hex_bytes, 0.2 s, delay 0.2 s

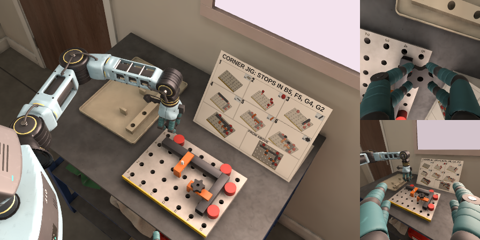R 13 871 278, 16 15 98, 99 2 -16, 112, tips 19 -66 131, 19 66 131, -19 66 131, -19 -66 131. L -28 1079 766, 0 100 1, 34 -1 94, 19, tips 19 17 130, 19 -18 130, -19 -19 130, -19 19 130. Base. Camera 1192, 0 81 59, 100 0 0

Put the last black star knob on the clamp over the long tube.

7FF8027FC80080080000080080080080080080080080080080080080076B61B7E380380951AF5A800800800800800800800800800800800800800800800
